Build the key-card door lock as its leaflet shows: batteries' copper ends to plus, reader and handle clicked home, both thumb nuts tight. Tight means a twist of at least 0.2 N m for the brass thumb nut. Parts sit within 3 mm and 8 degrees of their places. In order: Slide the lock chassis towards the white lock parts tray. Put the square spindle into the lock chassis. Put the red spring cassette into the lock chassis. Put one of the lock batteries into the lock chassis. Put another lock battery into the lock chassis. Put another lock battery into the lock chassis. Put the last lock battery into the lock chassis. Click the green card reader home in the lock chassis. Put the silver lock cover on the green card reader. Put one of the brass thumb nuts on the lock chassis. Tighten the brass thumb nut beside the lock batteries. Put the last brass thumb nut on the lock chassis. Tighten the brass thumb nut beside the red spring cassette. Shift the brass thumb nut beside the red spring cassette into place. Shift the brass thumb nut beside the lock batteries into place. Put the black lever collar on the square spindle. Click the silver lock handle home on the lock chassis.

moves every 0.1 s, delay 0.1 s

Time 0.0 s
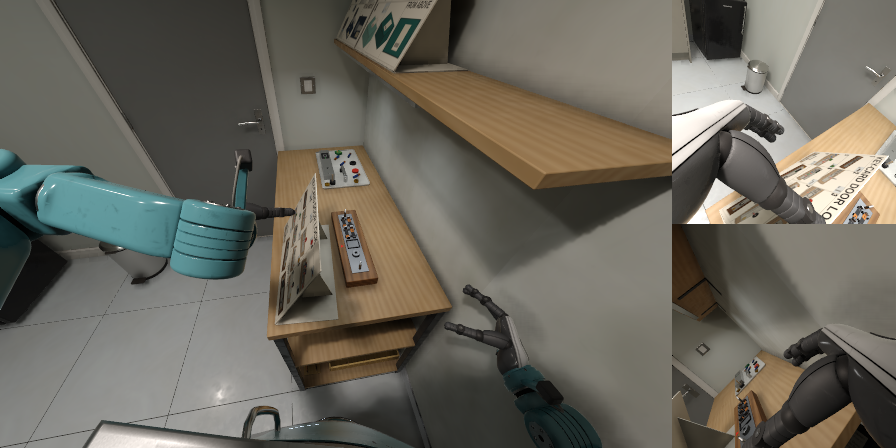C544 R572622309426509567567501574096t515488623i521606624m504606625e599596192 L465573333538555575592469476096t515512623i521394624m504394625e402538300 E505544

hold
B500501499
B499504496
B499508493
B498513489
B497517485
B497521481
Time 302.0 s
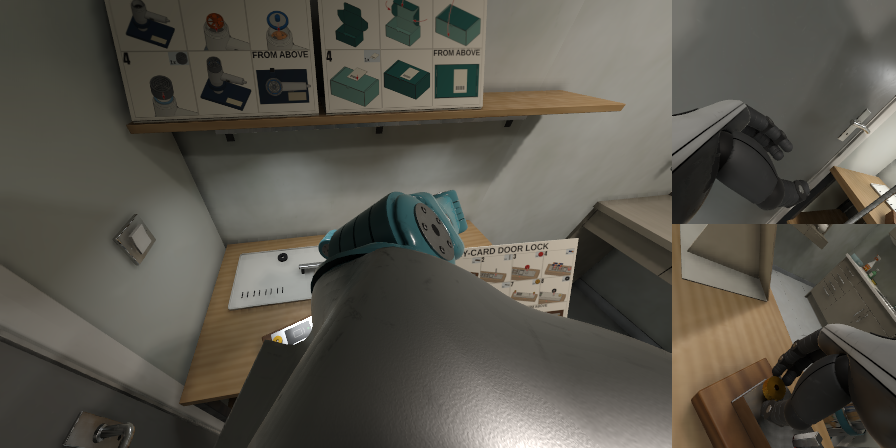C540 R521660345500600500577500436030t515525624i524570625m507569625e554573343 L462650169489517598599500511038t515480624i521426625m504426625e531600161 E424540

R500500500500502500500t500503500i500498500m500499500
R500501500500505500500t500505500i500495500m500496500
R500501500500512500500t500505500
R499500500500521500500t500504500i500495500m500496500
R499500501500535500500t500501499i499500500m499500500
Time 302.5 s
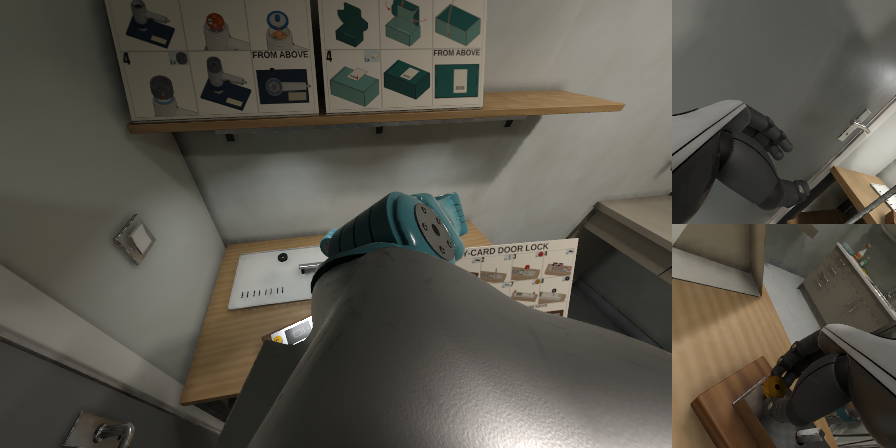C540 R521660345500600500565500424022t515529625i524566625m507565625e556574341 L463650169489517598599500511038t515480624i521426625m504426625e531600161 E424540

R499500501500549500500t501506498i499498499m499499499
R499500501500556501500t501511496i498495498m499497498
R500500501500556500500t502514496i499493498m500495498
R501500502500556500500
R501500501500557500500i499493498
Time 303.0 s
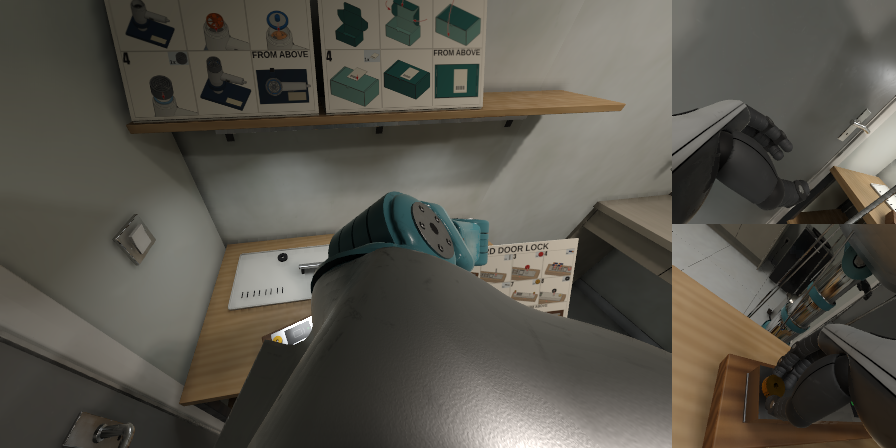C540 R521660346500600500475500403016t514532623i524565625m506562623e566580326 L462650169489518598599500511038t515480624i521426625m504426625e531600161 E424540

R501500500500557500500t503512497i499492498m500497500
R501500500500556500500
R501500500500556501500
R501500500501557501500m500498499e508513437
R501500499501557500500
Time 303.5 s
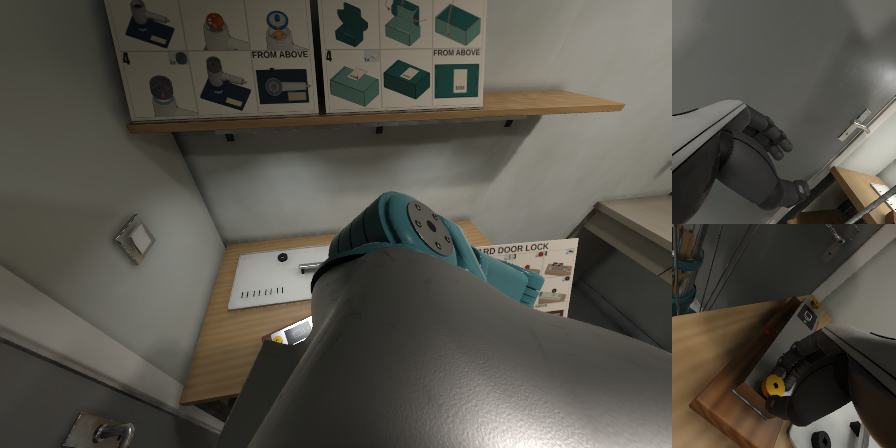C540 R522660347500600500402500482015t514533623i524565625m506561624e574585300 L462650169489518598599501511038t515480624i521426625m504426625e531600161 E424540

R501500499501556500500
R501500499500555500500
R500500499501552500500e493501452
R499499500501534500500t505513497i498490498m500496499e497497472
R498499500501514501500
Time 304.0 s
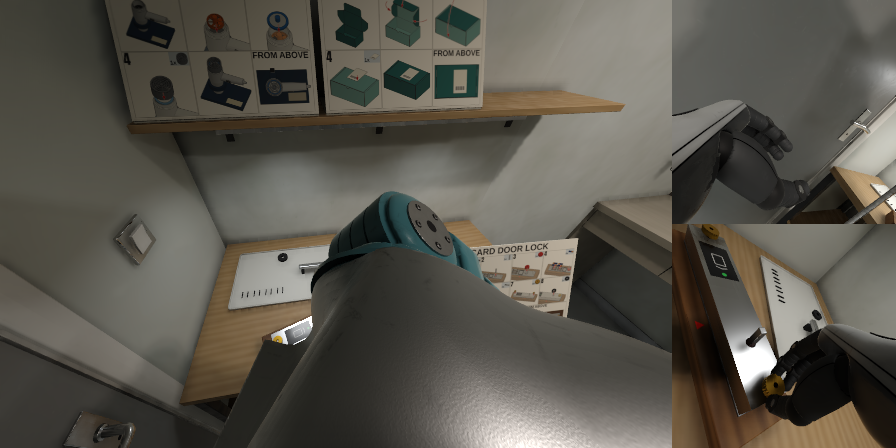C540 R522661346500600500419500558015t514533624i524565625m506560623e572588275 L462651169489517598599500511038t515480624i521426625m504426625e531600162 E424540

Rt505511497i498491498m500498499
Rt504508497i499494498m500501500
Rt504507498i499496499
R498500500500495500500t502504499i499498499
R498499500500487500500t500501500i500499500m500499500
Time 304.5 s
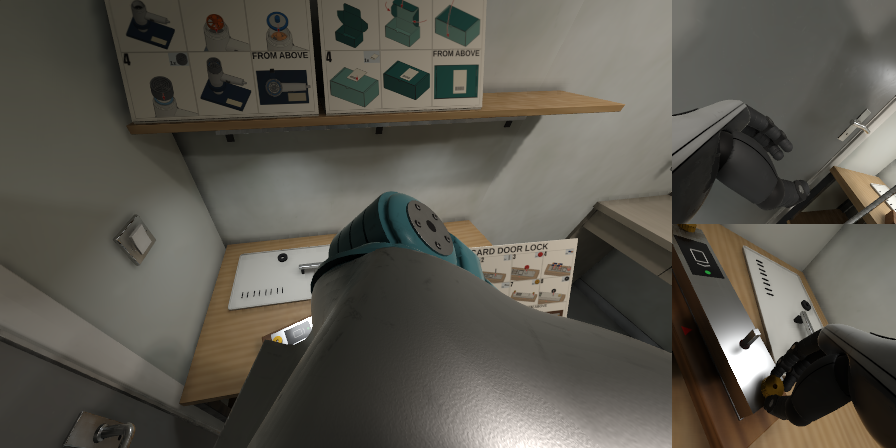C540 R522660346500600500418500558017t515531624i524565625m506561623e572587275 L462651169489517598599501511038t515480624i521426625m504426625e531600161 E424540

R498499500500474500500t499500500i500501500m500499500
R498500500500458500500t500499500i500502500m500501500e515485548
R498500501500447500500t500499500i500503500m500502500e504496552
R498500501500443500500t500498500i500503500m500503500e490510546
R497499500500442500500t500495500i500504500m500507501
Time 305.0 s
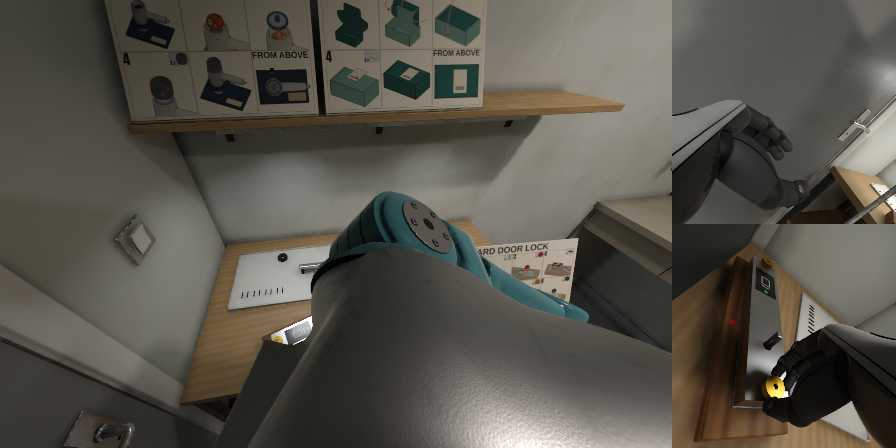C540 R521660346500600500401500487022t515528624i524568626m506562624e575584295 L462651169489517598599501511038t515480624i521426625m504426625e531600161 E424540

R498499499500442500500t500496500i500502500
R499500499500442499500
R499500499500442499500i500499500
R499500499499442499500m500501501
R499500499499442499500
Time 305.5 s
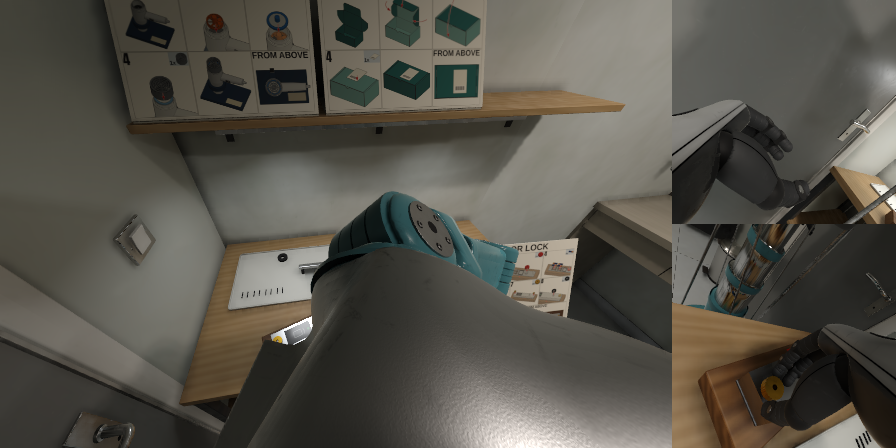C540 R521660346499600500462500408029t514525624i524569626m506568625e567581323 L462651169489517598599500511038t515480624i521426625m504426625e531600161 E424540

R500500499500443499500t501500500
R500500498501443499500
R500500498500443500500
R501500499500443500500e479484530
R501501499500453500500
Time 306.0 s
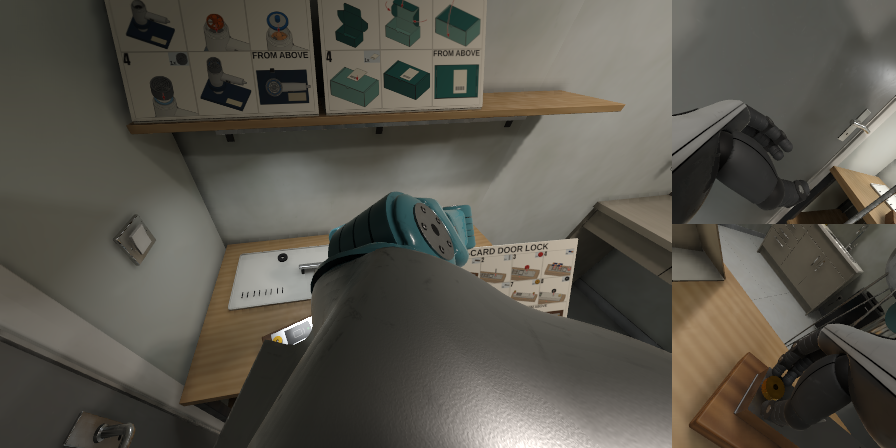C540 R521660345500600500560500420030t515524624i524569626m506569625e556574340 L462651169489517598599500511038t515480624i521426625m504426625e531600161 E424540

R500501499500475500500
R500500500
hold
hold
R499500500500502500500t500503500i500497500m500497500
